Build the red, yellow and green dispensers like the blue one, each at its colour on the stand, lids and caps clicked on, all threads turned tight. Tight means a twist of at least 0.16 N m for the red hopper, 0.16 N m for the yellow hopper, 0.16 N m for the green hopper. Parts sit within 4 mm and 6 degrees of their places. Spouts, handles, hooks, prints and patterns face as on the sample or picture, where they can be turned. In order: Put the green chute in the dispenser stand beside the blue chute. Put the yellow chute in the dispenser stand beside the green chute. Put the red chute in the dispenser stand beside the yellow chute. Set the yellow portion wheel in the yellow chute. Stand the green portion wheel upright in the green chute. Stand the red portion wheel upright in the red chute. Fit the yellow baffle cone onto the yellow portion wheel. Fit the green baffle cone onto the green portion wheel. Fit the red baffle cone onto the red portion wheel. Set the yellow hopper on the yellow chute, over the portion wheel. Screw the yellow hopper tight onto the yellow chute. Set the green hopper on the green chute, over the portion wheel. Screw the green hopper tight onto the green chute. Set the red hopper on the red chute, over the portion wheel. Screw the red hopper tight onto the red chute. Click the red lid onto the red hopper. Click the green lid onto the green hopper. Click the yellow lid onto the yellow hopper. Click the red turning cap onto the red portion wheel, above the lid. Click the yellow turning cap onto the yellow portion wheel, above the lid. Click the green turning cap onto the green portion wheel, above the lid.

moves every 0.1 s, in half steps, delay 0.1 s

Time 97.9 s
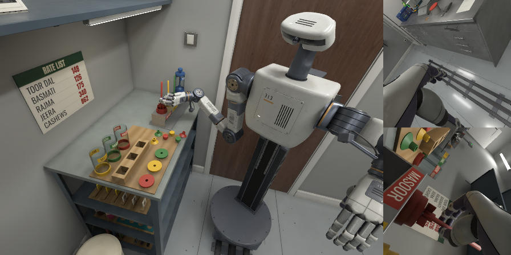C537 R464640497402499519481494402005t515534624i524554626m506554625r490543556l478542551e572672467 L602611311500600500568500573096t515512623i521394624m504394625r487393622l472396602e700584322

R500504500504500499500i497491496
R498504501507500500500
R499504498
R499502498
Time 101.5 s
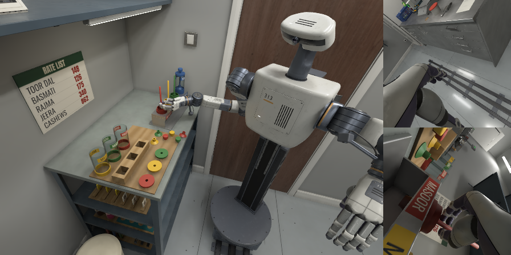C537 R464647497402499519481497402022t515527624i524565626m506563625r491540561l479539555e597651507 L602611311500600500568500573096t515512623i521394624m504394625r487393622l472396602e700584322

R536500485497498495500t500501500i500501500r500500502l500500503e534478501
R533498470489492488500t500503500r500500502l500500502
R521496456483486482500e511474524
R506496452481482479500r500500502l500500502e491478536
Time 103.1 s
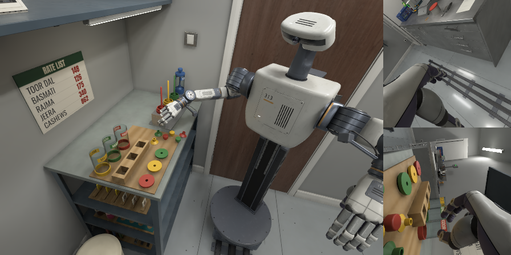C537 R467654455428563472499459409022t515528624i524566625m506565625r490540566l478539560e570636532 L602611311500600500568500573096t515512623i521394624m504394625r487393622l472396602e700584322

R489514437496494462500e419512495
R490516432497496461500e411500501
R490518429497498461500
R490518429500502461500
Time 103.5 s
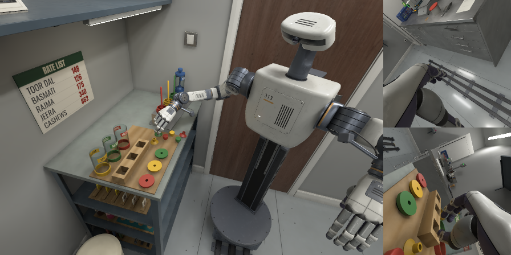C537 R466658441449580469490458410022t515528624i524566625m506565625r490540566l478539560e552638530 L602611311500600500568500573096t515512623i521394624m504394625r487393622l472396602e700584322

R489518427503504462500
R489518427506506462500
R491518426508508463500
R489518425509512464500
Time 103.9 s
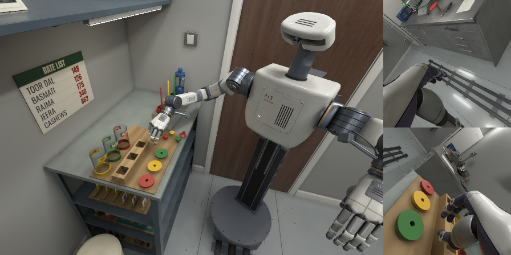C537 R464662426471592474476467409022t515528624i524566625m506565625r490540566l478539560e532638524 L602611311500600500568500573096t515512623i521394624m504394625r487393622l472396602e700584322

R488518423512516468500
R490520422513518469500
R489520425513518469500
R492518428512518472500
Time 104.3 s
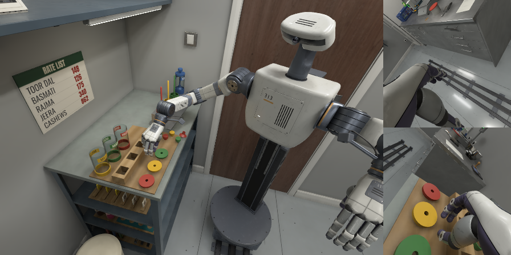C537 R463667410491599485459483410022t515528624i524566625m506565625r490540566l478539560e514640510 L602611311500600500568500573096t515512623i521394624m504394625r487393622l472396602e700584322

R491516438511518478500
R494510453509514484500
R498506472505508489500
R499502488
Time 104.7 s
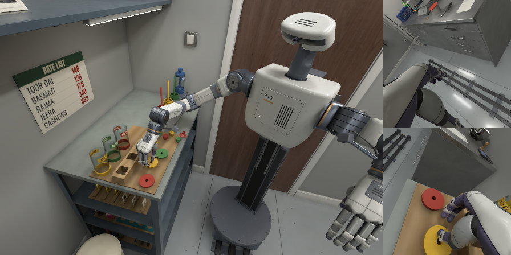C537 R462669400503600493449495414022t515528624i524566625m506565625r490540566l478539560e507643497 L602611311500600500568500573096t515512623i521394624m504394625r487393622l472396602e700584322

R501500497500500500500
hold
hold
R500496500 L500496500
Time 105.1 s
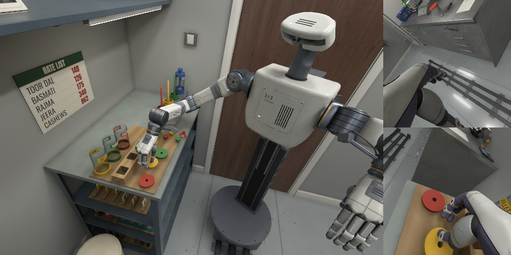C537 R462669400503600493449495414022t515528624i524566625m506565625r490540566l478539560e507643496 L602611311500600500568500573096t515512623i521394624m504394625r487393622l472396602e700584322

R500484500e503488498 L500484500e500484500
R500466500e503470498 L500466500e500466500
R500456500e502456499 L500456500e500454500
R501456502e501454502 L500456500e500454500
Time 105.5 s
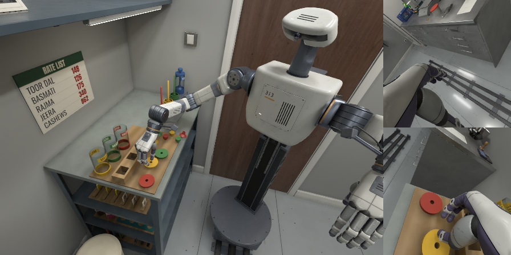C537 R462663400503600493449495414022t515528624i524566625m506565625r490540566l478539560e507638496 L602605311500600500568500573096t515512623i521394624m504394625r487393622l472396602e700578322

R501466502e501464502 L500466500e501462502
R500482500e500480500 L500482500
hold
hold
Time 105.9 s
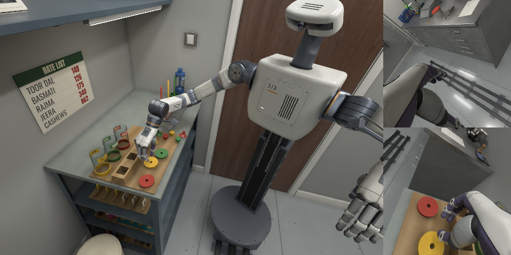C537 R462659400503600493449495414022t515528624i524566625m506565625r490540566l478539560e507633496 L602600311500600500568500573096t515512623i521394624m504394625r487393622l472396602e700573322

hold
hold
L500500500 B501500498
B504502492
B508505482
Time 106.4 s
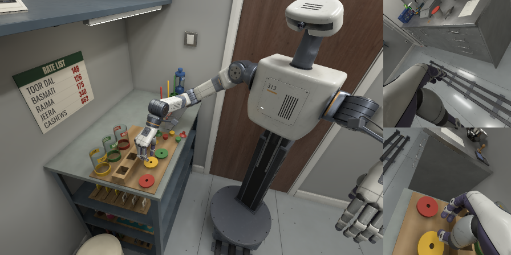C537 R462659401503600492448495415022t515528624i524566625m506565625r490540566l478539560e507633497 L601600311500600500569500572096t515512623i521394624m504394625r487393622l472396602e699573321

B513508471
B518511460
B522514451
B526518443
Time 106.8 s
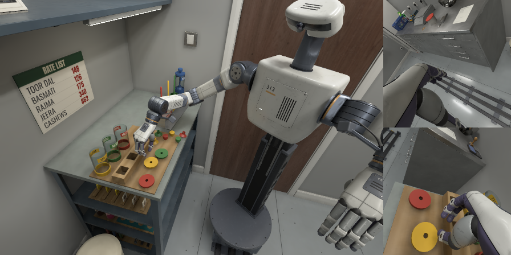C537 R457659410502600492439495421022t515528624i524566625m506565625r490540566l478539560e513633500 L585600304500600500577500564096t515512623i521394624m504394625r487393622l472396602e683573304

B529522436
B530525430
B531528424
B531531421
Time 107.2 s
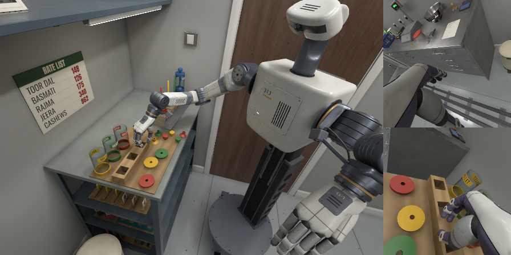C537 R453659426500600492424495435022t515528624i524566625m506565625r490540566l478539560e526633503 L557600296500600500588500547096t515512623i521394624m504394625r487393622l472396602e653573276

B530534420
B528536420
B526538420
B523538422
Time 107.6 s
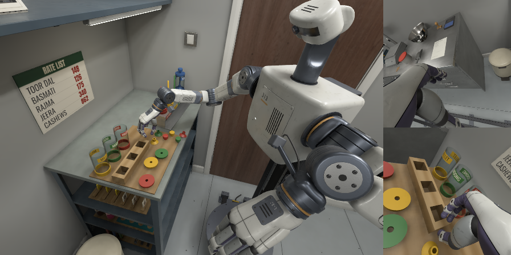C537 R456659444498600492411495455022t515528624i524566625m506565625r490540566l478539560e546633501 L526600293500600500597500525096t515512623i521394624m504394625r487393622l472396602e614573250

B519536428
B515533433
B512530439
B508526448
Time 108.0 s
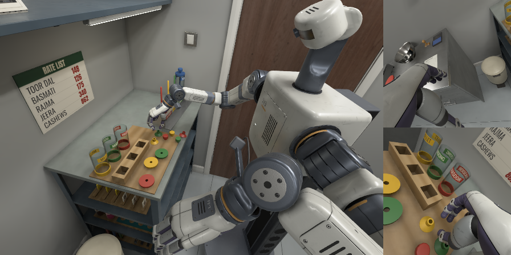C537 R465659457497600493403495474022t515528624i524566625m506565625r490540566l478539560e565633494 L503600295500600500600500504096t515512623i521394624m504394625r487393622l472396602e581573235

B506522457
B505517467
B503512477
B501506488
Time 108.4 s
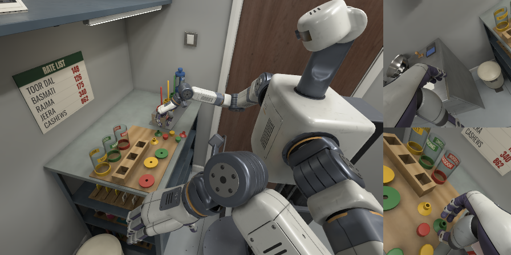C537 R472659463496600493401495485022t515528624i524566625m506565625r490540566l478539560e576633490 L493600298500600500600500494096t515512623i521394624m504394625r487393622l472396602e564573230

hold
hold
hold
hold
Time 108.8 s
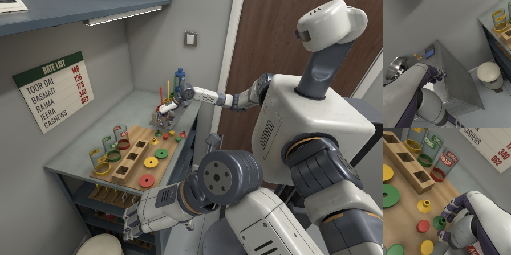C537 R473659463496600493401495485022t515528624i524566625m506565625r490540566l478539560e576633489 L493600299500600500600500493096t515512623i521394624m504394625r487393622l472396602e563573230

hold
hold
hold
hold
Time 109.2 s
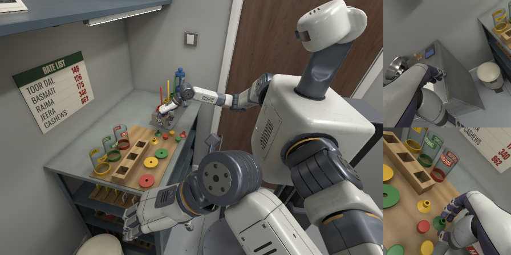C537 R473659463496600493401495485022t515528624i524566625m506565625r490540566l478539560e576633489 L493600298500600500600500493096t515512623i521394624m504394625r487393622l472396602e563573230

R493502497497502499500t500495500i500505500m500505500
R486506490492506498500
R474510484485510496500
R466512479481514496500
